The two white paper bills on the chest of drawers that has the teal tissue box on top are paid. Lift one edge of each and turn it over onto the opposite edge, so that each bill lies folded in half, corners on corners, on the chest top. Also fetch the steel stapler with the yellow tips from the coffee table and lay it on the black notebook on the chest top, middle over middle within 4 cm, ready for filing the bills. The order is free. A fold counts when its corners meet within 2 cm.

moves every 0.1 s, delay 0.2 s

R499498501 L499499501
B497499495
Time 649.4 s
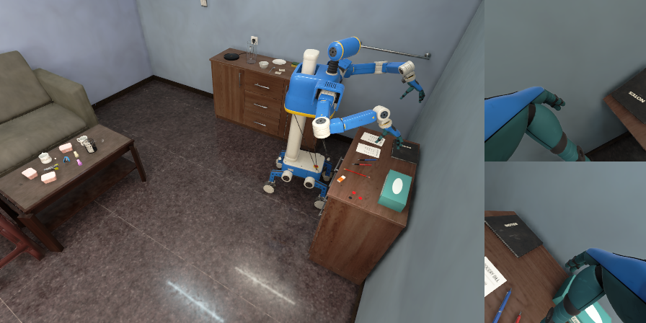C543 R708745549500600500593500463096t515488623i521606624m504606625e605720554 L782728650500600500407500537096t515512623i521394624m504394625e755708738

B487498483
B475496467
L494495502 B464494452
B456493441
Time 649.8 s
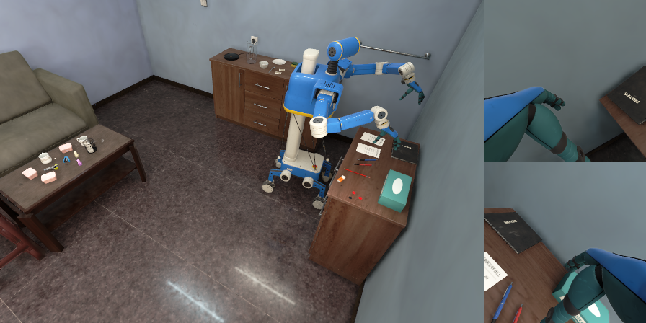C543 R701746547499600500591501459096t515488623i521606624m504606625e600720555 L778729645499600500409499541096t515512623i521394624m504394625e754708736

B451493434
B449493432
B452494436
B457495441
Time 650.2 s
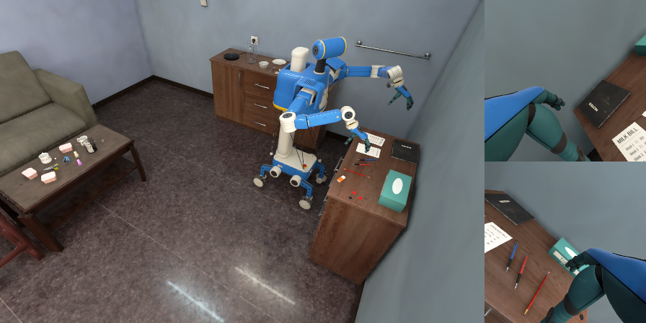C543 R653745542500600500583500444096t515488623i521606624m504606625e560720567 L747727625500600501418500557096t515512623i521394624m504394625e743708720

B465495452
B476496467
L504501500 B488498483
hold
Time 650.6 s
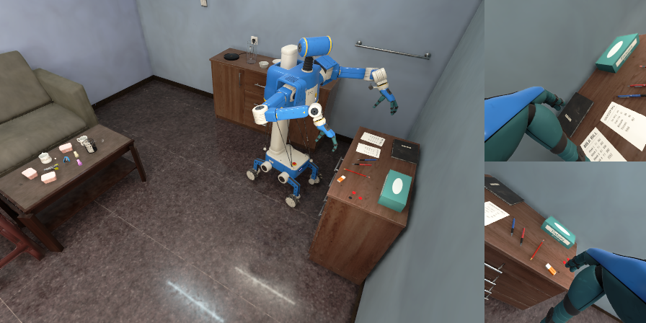C543 R612745547501600500572500431096t515488623i521606624m504606625e522720587 L718727613500600500428500569096t515512623i521394624m504394625e729708706

hold
hold
hold
hold
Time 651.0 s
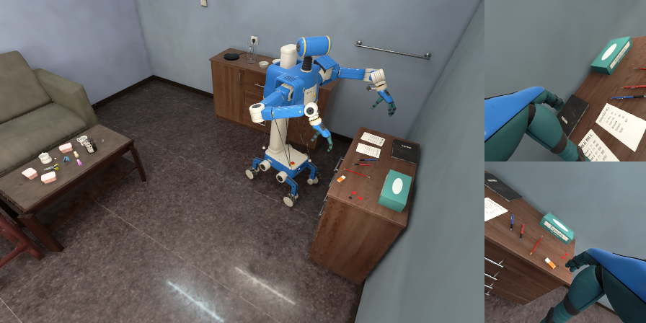C543 R609745547500600500571500430096t515488623i521606624m504606625e516720591 L717728611500600501429499570096t515512623i521394624m504394625e726708703

hold
hold
R501499501
hold
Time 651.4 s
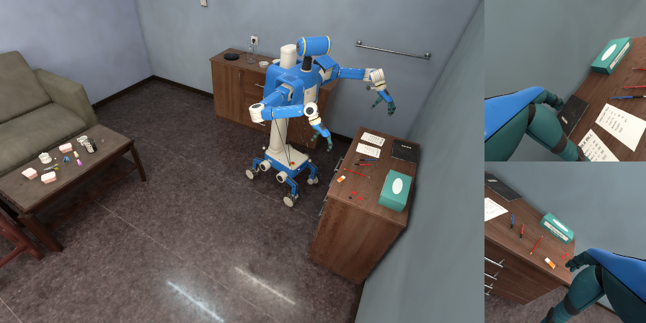C543 R608745547500600500571500430096t515488623i521606624m504606625e516720591 L716727611500600500429500570096t515512623i521394624m504394625e726708703

hold
hold
Lt509495502i500496498m500499500
Lt540471500i501488494m500489498
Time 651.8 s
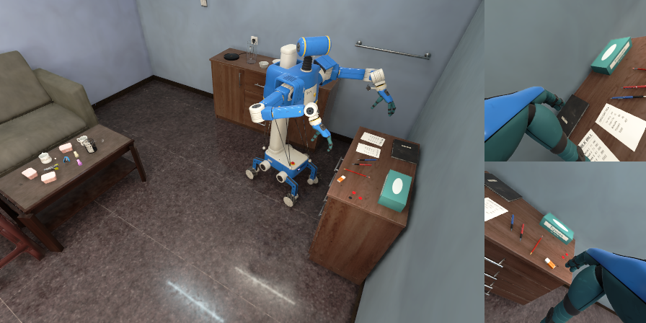C543 R608745547500600500571500430096t515488623i521606624m504606625e516720591 L716728612500600500429500570096t515512623i521394624m504394625e726708703

Lt558440485i504472483m500473493
Lt546417465i505465474m500466486
Lt504414453i505472476m500473485
Lt481441465i502487487m500485489
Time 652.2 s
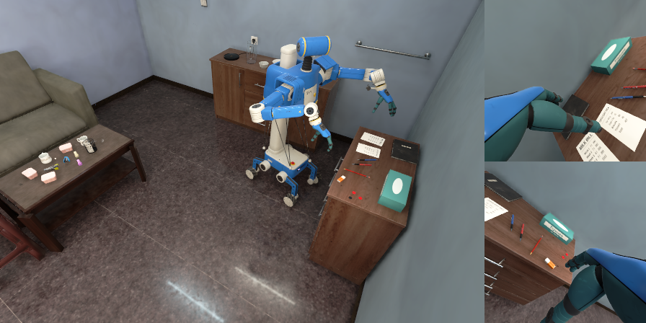C543 R609745547500600500571500430096t515488623i521606624m504606625e516720591 L716728612500600500429500570081t567471617i523377615m504374621e726708703

Lm500490491
Lt489490494i500497496m500493493
Lt495496498m500495495
Rt509505502i500504498m500501500 Lt497498500
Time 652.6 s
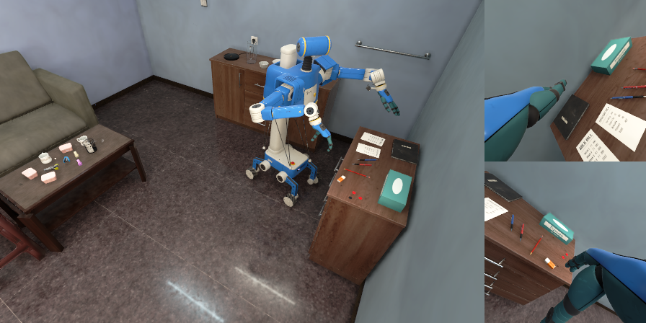C543 R609745547500600500571500430096t515488623i521606624m504606625e516720591 L716728612500600500429500570028t559399576i526360601m504350606e726708703

Rt540530500i501512494m500511498 Li501497496
Rt558560485i504528483m500526493 Lt499500500
Rt546583464i505535474m500534486
Rt505586453i504528476m500528485
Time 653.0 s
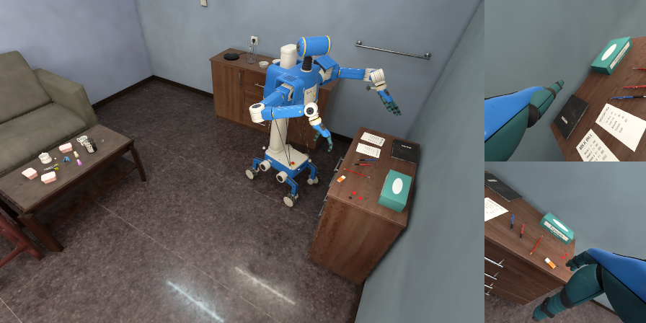C543 R608745547500600500571500430093t542504625i522611622m504614624e516720591 L716728612500600500429500570028t555396575i526360601m504347602e726708703

Rt482559464i502513487m500516488
Rt478529483m500510491
Rt488509497i501503496m500507493
Rt494503500
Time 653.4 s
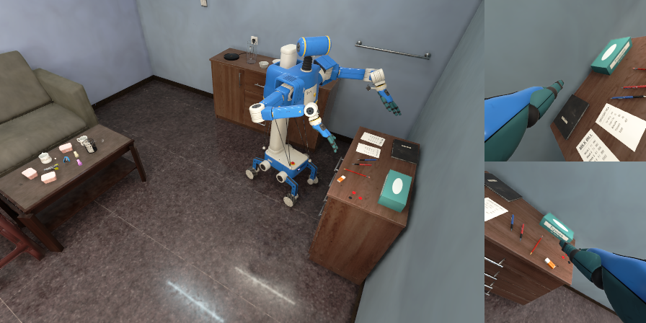C543 R609745547500600500571500430030t564598576i526640601m504647608e516720591 L716728612500600500429500570028t555396575i527360601m504347602e726708703

R503502507500498500500 L501503503500502499500
R507506514500495499500t498501499 L502509504500505499500
R513513525499492499500 L504518507500509498500
R519519534499488498500 L506525509500513497500
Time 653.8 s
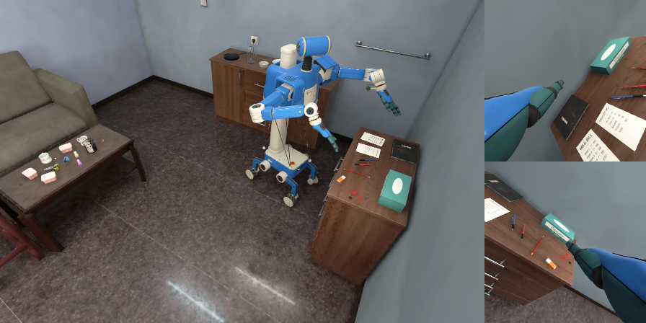C543 R609746548500600500572500431028t556603575i526640601m504653602e516720591 L716729612501600501430500572028t555396575i527360601m504347602e726708703

R523523541499485498500 L508530510500516496500
R526525544499484498500 L509534510500517495500
R528526544499484498500 L510535509500518495500
R529527544500484497500 L510536508500518495500
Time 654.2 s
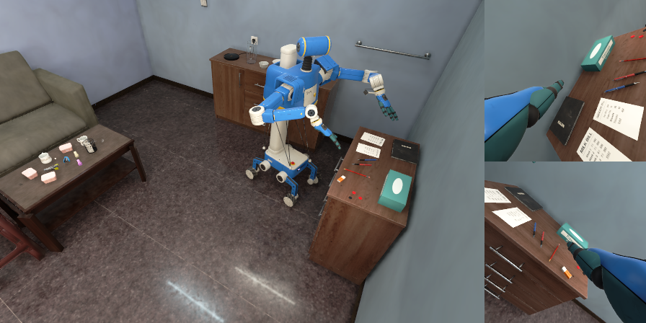C543 R617755562502600499583498445027t555604574i526640601m504653602e516725592 L719739615505600500445503583028t555396575i527360601m504347602e728714711

R529527544500483497500 L511535507500518496500
R530527543499483497500 L510535506500518496500
R531526542499483497500 L511534505500519495500
R532526542499483497500 L511535504500519495500e499512515
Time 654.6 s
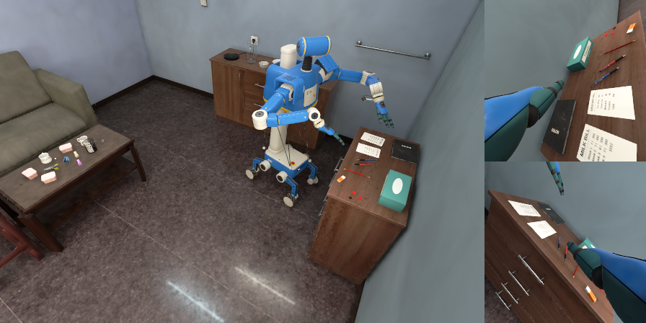C543 R629766579506600499593494465027t555604574i526640601m504653602e520731590 L723754617512599499468505594028t555396575i527360601m504347602e729722720

R532526542499484498500 L511534503500518495500e499510512
R532527541499484498500 L511533502500518495500
R532528539500484497500 L510533501500518496500
R531530535500484497500 L511532500500518495500
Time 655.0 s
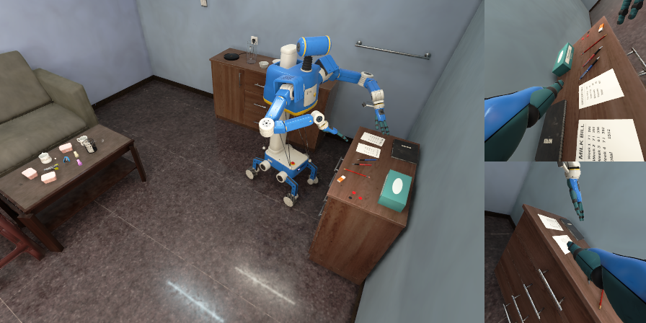C543 R641777596509600499599491487027t555604574i526640601m504653602e531744586 L728768618518598495494506600028t555396575i527360601m504347602e729727727

R523536526500489498500 L510531499500517495500
R513542514500495499500 L509528498500515496500
R504543506 L505527498500510497500
R500537502 L501526500
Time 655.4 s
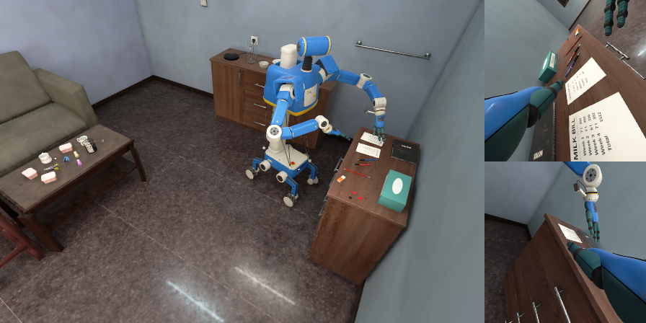C543 R653791608511599501599488506027t555604574i526640601m504653602e543757587 L733782618523597490518505598028t555396575i527360601m504347602e728732728

R500528500 L499523501
R500519500 L499517501
R500510500 L500509501
L499503501
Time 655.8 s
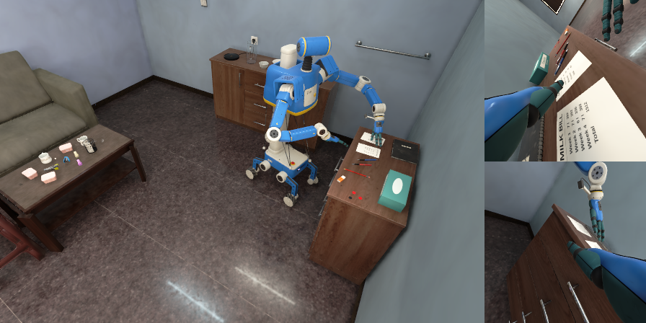C543 R654805609512599501599488506027t555604574i526640601m504653602e542764592 L734792617524596489524505597028t555396575i527360601m504347602e726737727

R499499500
hold
hold
hold
hold
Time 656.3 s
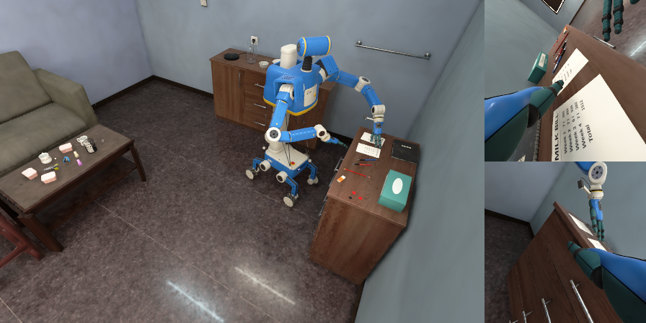C543 R653807609512599501599488506027t555604574i526640601m504653602e542765593 L734794617524597489524505597028t555396575i527359601m504347602e726738727

R499497501 L499497500
hold
L499497501
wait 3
L499505500
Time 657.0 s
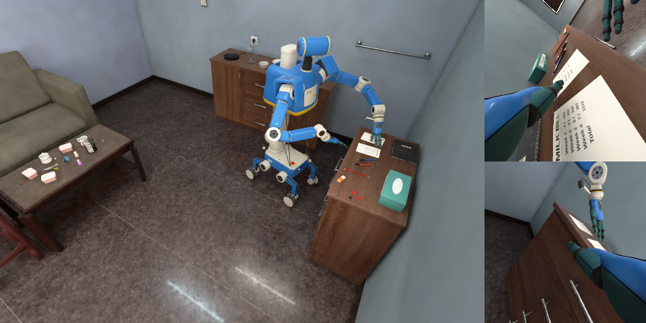C543 R653807609512599501599488506027t555604574i526641601m504653602e542765593 L733793617524596489524505597028t555396575i527359601m504347602e726738727

L499511500
L499514501
L499512502
L492509506
R500499500 L484506510i502499498
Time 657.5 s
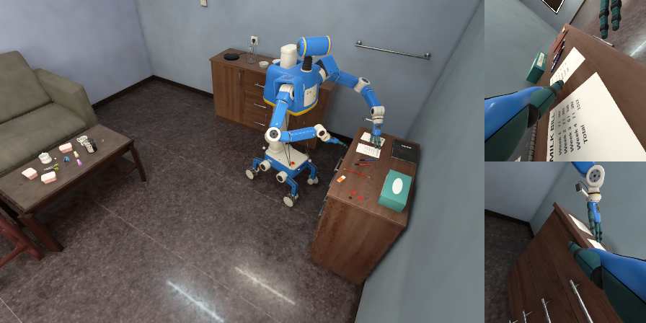C543 R653807609512599501599488506028t555604574i526641601m504653602e542765593 L733797617524596489524505597029t555396575i526358599m504347602e726740727

L476504514502501500500i503500500m501500500
L471504517i504500499
L470503518i505501500e499501512
L472503517i505500499m502501501e499501510
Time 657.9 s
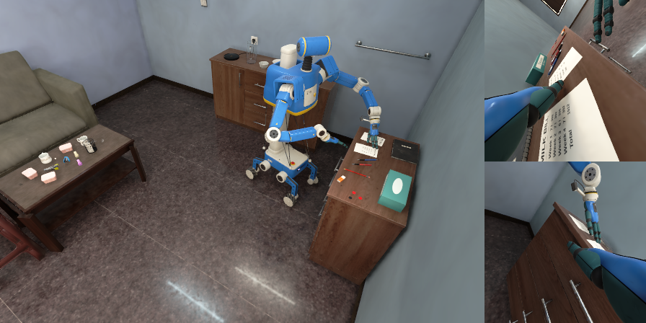C543 R653807609512599501599488506028t555604574i526641601m504653602e542765593 L728798620523596487524507597030t555396575i524355596m503346601e725741731

L477503514i506501500e499501507
L484503511i505501499m501501502
L491503507i505502500
Li506501499
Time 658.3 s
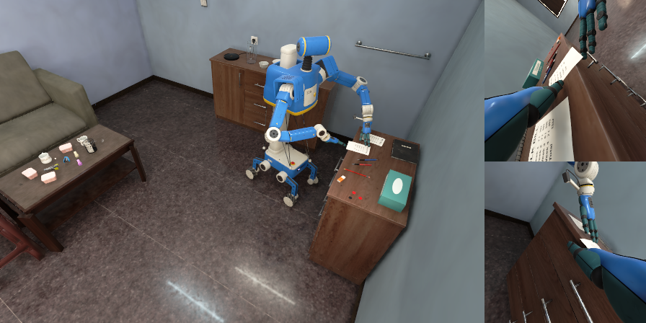C543 R653807609512599501599488506028t555604574i526641601m504653602e542765593 L717798625523596486525508597031t555396575i525355595m504346601e724742736

Li506501498m500503503
Li504503501
hold
R500498500 Li501504504
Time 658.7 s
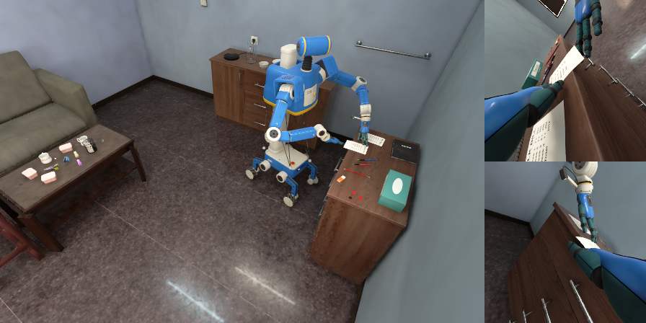C543 R653807609512599501599488506028t555604574i526641600m504653602e542764593 L715799627523596487525507597032t555396575i528354593m505345600e724743737

R501491500 Lm501504504
R502481499 Li500503505
R503472497 Lm501504505
R505468496500500502500 Li499503505
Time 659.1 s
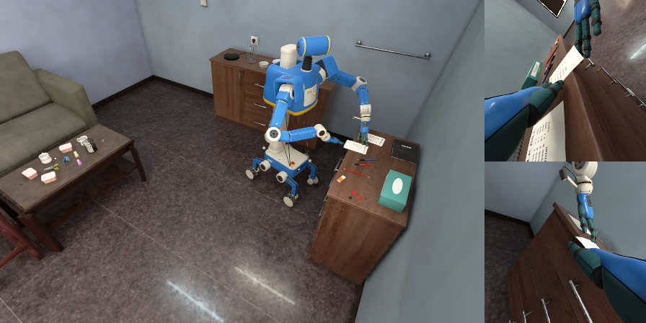C543 R653806609512599501599488506028t555604574i526641600m504653602e542764593 L715799627523596487525507597031t555396575i529355592m504345600e724743737

R511468491500497504500
R516471484501492507500 Li499504505
R518474478502489509500 Lm502504504
R519476476502487509500 Li499504505
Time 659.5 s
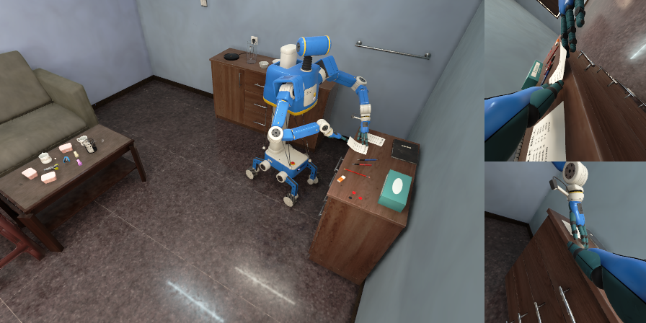C543 R656794607510600501599490507028t555604574i526641600m504653602e547759587 L715798627523596486525508597030t555396575i528355594m504346601e724742737

R519479477502486510500 Li498504506
R520481477502485510500
R522484476502485510500
R523488477502486510500 Li499505506m503503503
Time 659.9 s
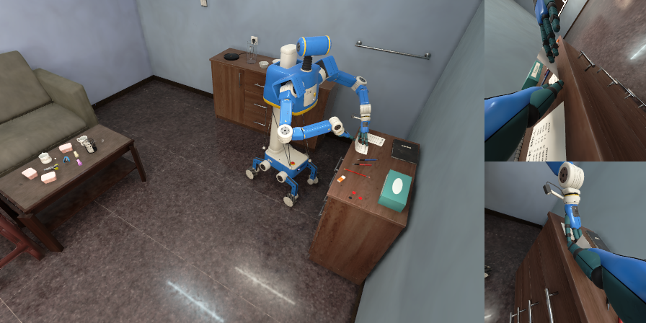C543 R663785598496600504597503524028t555604574i526641600m504653602e561750579 L715798627523596486525508596030t555396575i528356595m504347602e724742737

R521492480502487510500
R518497482501488509500
R513501487501491506500 Lm502503504
R508503492500494504500 L500503502503499499500
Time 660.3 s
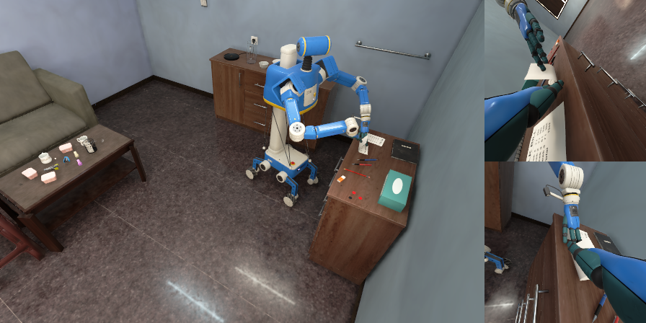C543 R671780588481598505589515543028t555604574i526641600m504653602e579744576 L715798626523596486525508596030t555396575i527356596m504347602e724742737

R504502496500497502500 Lm502502503
hold
Lm502502502
R499499500500500500500
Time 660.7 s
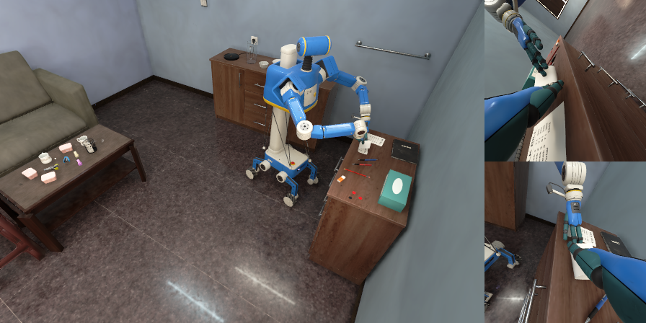C543 R675781584474597503583520552028t555604574i526641600m504653602e588741576 L715798627523596486525508596030t555396575i527356596m504347603e724743737

Ri500503496 L501504502m502501501
R500501499500499501500 Lm502502502
R500506498501497502500 Li500505505
R501511496502496503500 Lm502502502
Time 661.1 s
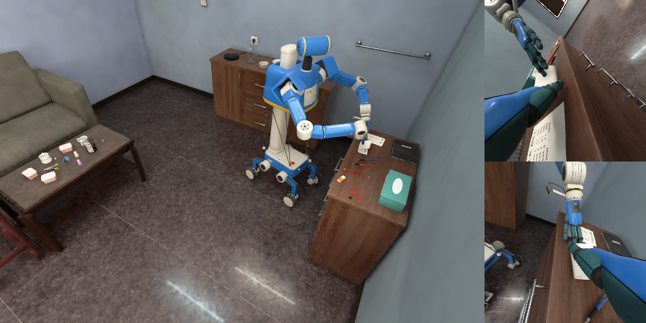C543 R675781584474596504583520552028t555604574i526641600m504653602e589741576 L715798627523596486525508596030t555396575i527356596m504347603e724743737

R501514495503495503500
R501514495503495503500 Li500506506m502501501
R501513496502495503500
R500511497500497501500 L501501503
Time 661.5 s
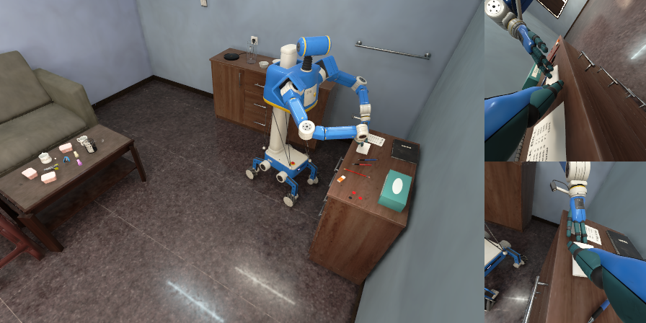C543 R675786583470595505579522558028t555604574i526641600m504653602e592742577 L715798627523596486525508596030t555396575i527356596m505347602e724743737

R499509500496498495500 L502494507i500506507
R497508501492500489500 L502487511i500506507
R496508502489500486500 L500481515502498499500
R496508502489500486500 L494478512501496500500i500500499m499499499
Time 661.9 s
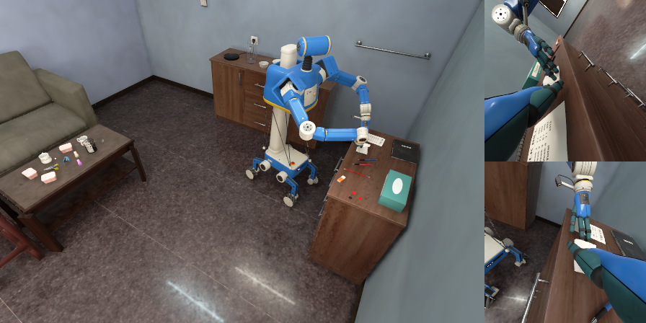C543 R675790582473596502577520561029t555604574i526641600m505655599e593744578 L715797628523596487525507597028t555396575i527359599m506348603e724742738

R496508502489500487500i501503496m498497504 L486479505501494500500i500496495m498499499
R497507501491501489500i501504495 L480487495501495500500i500495495
Ri501504495 L480499487i500496496
Ri501504494m499496505 L484511486
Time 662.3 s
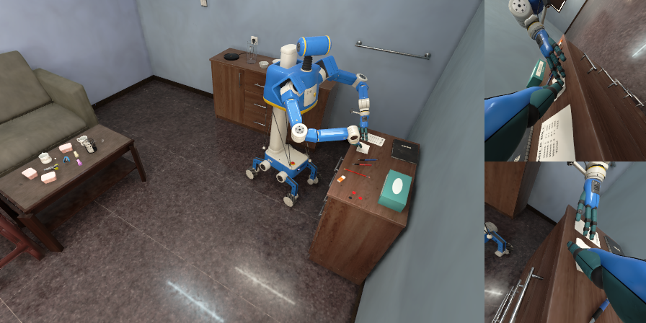C543 R675793582493599489580512558029t555604574i526642599m505655600e581748578 L712789632524597490519506598028t555396575i527359599m505347603e725738741

Rm499495505 L490520492
Ri500502497m499495506 L495522498
Ri500501498m499495506 L498518501
R499497500m499495506 L498512501
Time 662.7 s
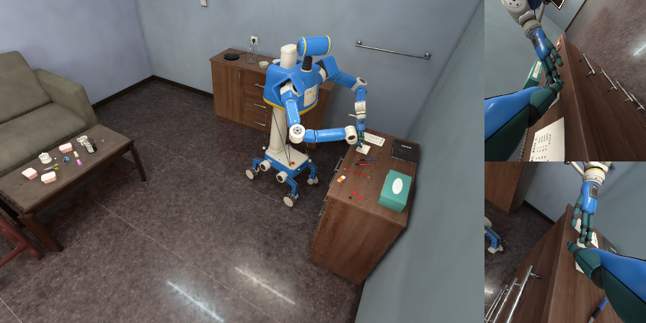C543 R675793582497599487581510558030t555604574i527644597m504655600e578749578 L707795627524597491518505598029t555396575i527356597m504347602e724744735

R499488498i500501498m499494506 L499507501i500501501
R498482493498500499500i500501498m500495505
R497485482494500493500m500499501 Li501503503
R495498477492500489500m501503497 L500502501i501503504
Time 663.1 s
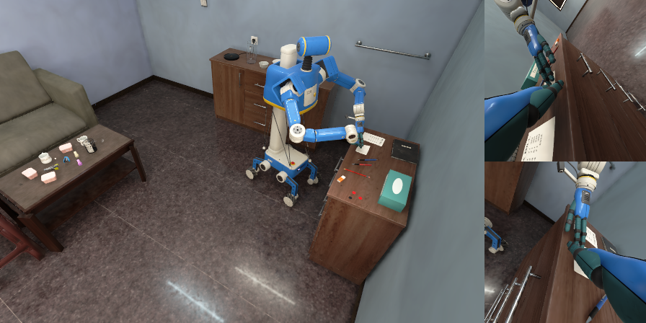C543 R675791581496599486581511558027t555604574i527642599m503650606e578749578 L706798627524596489518507598031t555396575i526355594m503345600e722747735

R494512479493500490500m501504496 Lm502502502
R494520486495500493500 Li502504505m502502503
R496520494 Li502504505m502502503
R498514499
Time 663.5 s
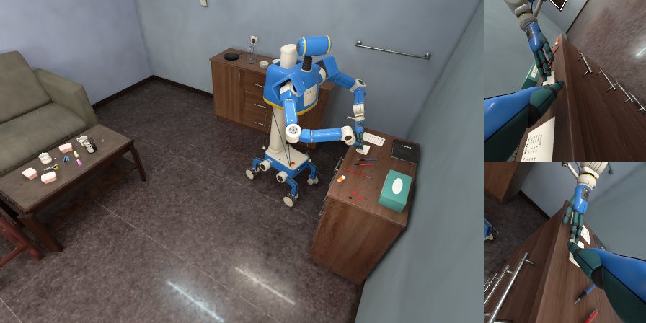C543 R674791573509597478582506557028t555604574i526641600m504653603e572749577 L706798627524596489518507598031t555396575i526355595m503346601e722747736

R499509501i501502497 Li502505505m502503502
Li502504505m502502502
Ri503501498 Li502505505m502502502
Ri503501497m501499501
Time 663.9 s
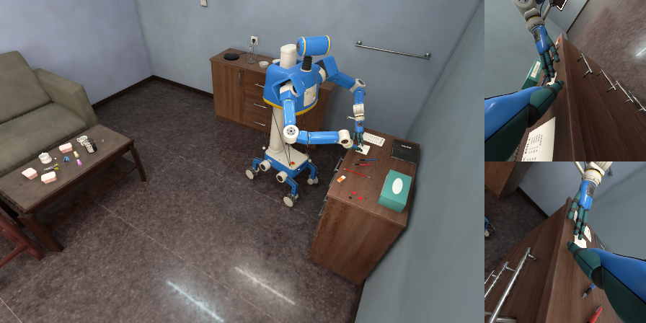C543 R673795572513597477582503557030t555604574i525644596m504654601e569752579 L706798627524596488518507598030t555396575i526356596m504347602e722747736

Ri503501497 Lm502502502
R499499500i504501497m501498502 L501499502i502505506
R499493501i504501497 L501493502
R500487501i504501496 L501487502m502501501
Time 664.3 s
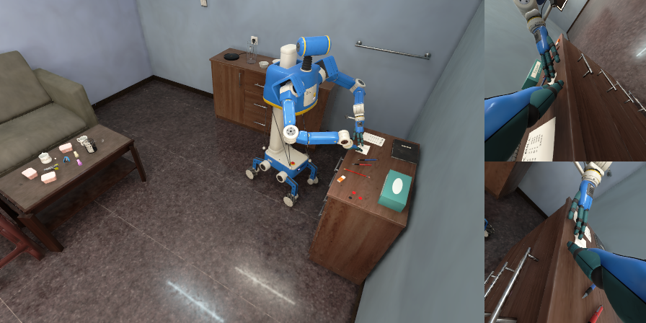C543 R673796572513597478582502557031t555604574i525645595m504655600e569752579 L706798627524596488518508598030t555396575i527356596m504347602e722747736

R500483502i502502495 L501483502m500499500
R499486513501503500500i499500499 L510484505501501499500i499500500m499499499
R498492527503507499500i498498503 L523490510500503500500i499497497m499499499
R498498541505510499500i498498504m500501499 L538495515500504500500i499497496
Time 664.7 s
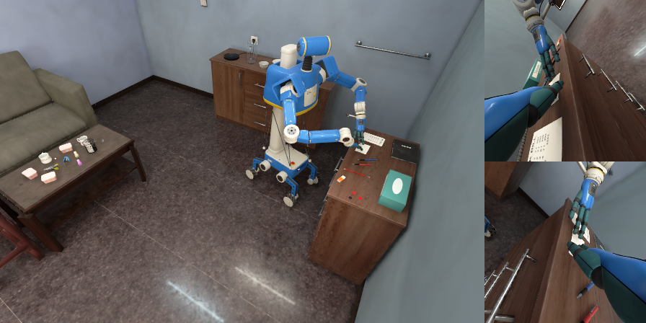C543 R673791572511597477582505557030t555604574i529646593m505653602e569750578 L707793628524597490518506598028t555396575i528360601m506347603e723745735

R499500549505512499500 L546495518500505500500i499498497m499501500
R499500554506513498500 L549494519500505500500i499499498
R499499555506513498500 L550494520500506500500m500501500
R499499554506513498500 L549495520500506500500m500495494
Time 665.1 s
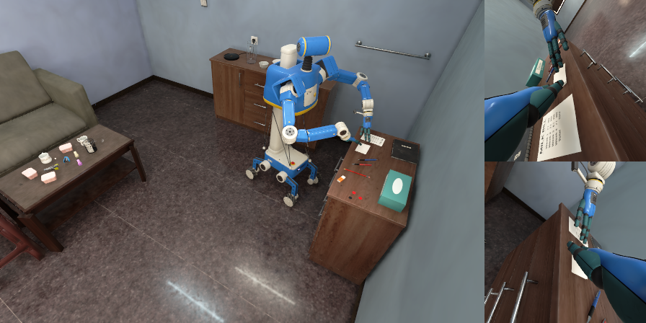C543 R672791589509598481590500544030t555604574i527644596m505654602e567753579 L722791634524597489524505597027t555396575i527357598m504351607e725737742

R500499555507514498500 L550495519500505500500
R501499554507514498500 L547495518500505500500
R502498554506513498500 L542496516500505500500
R502499554506513498500 L533500513500504500500m500501500
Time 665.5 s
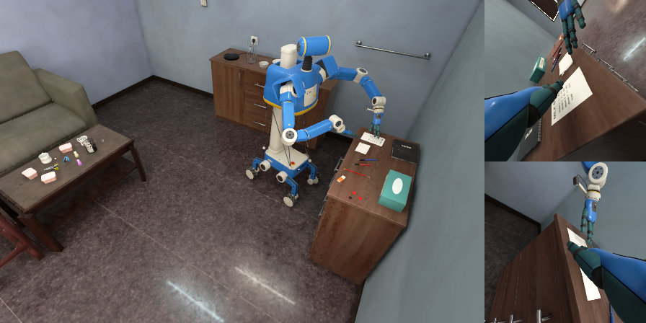C543 R672791611509599488596494526030t555604574i527644596m505654602e568761585 L742790641522597487531505595028t555396575i527357597m504350606e726729748

R502498554506513497500 L525504510500503499500
R502499554506514497500 L514508506m500496495
R503501551506513498500 L505510502m500494493e500504497
R503512539505510499500 L499507500500500500500e500502498
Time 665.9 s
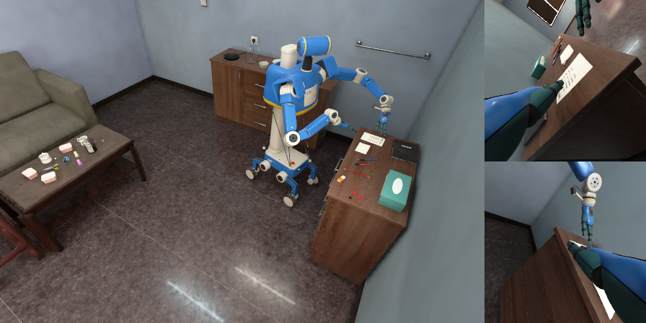C543 R673791633511599495599490507030t555604574i527644596m505654602e575773594 L755791646522597486536505593026t555396575i527357597m504353609e725730749

R503525525503506499500
R501532511 L498499500m500501500
R499530503
R499523499 Lm500496495
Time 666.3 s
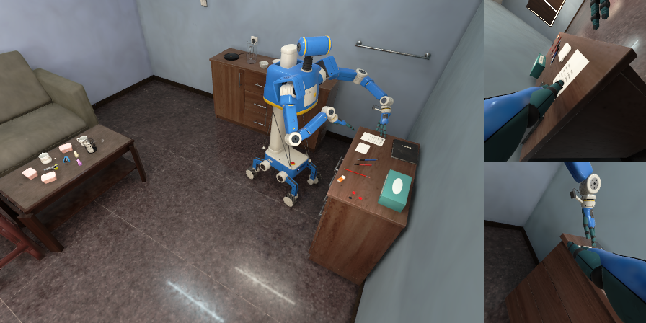C543 R675797647512599499599488494030t555604574i527644596m505654602e580782607 L756794646522597486536506593028t555396575i527357597m504349606e725731749

R499516499 Lm500494493
R500509499
hold
Lm500501500
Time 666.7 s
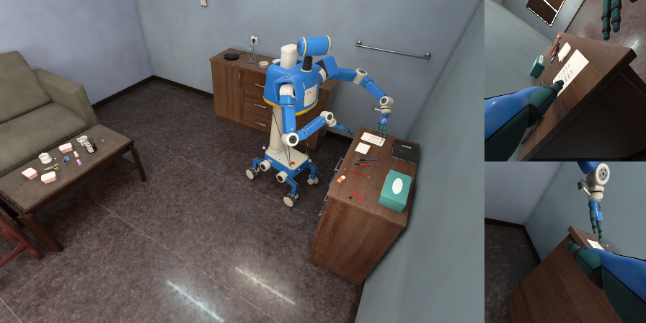C543 R675806648512599499599488494030t555604574i527644596m505654602e575784609 L756794647522597486536505593028t555396575i527357597m504350606e725731749

hold
Lm500497496
L499500500
L499506500m500494493
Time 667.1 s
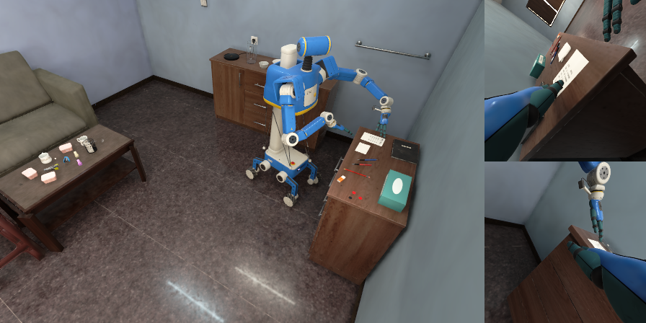C543 R675807647512599499599488494030t555604574i527644596m505654602e575784609 L756794647522597486536505593026t555396575i527357597m504353609e725731749

L499511500
L498513500
L496511501m500501500
L489507507m501498497
